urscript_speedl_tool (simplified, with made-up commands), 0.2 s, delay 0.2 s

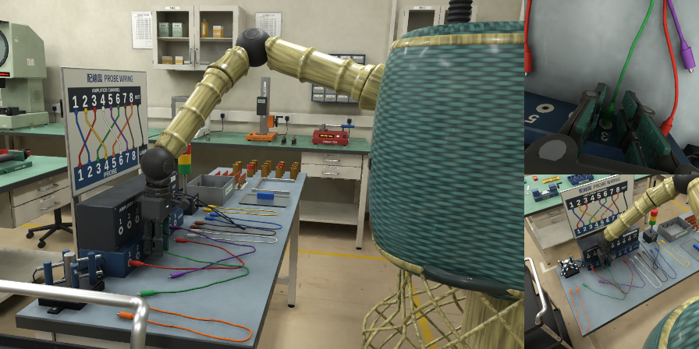R -276 451 1048, -4 100 0, -16 0 -99, 27. Base. Camera 492, 1 22 97, 100 -3 0

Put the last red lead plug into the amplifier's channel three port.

speedl(in_tool([0.034, -0.087, -0.083, 0.00, 0.00, -0.04]), a=5)
rq_move(195)
set_base([0.000, 0.000, 0.00])
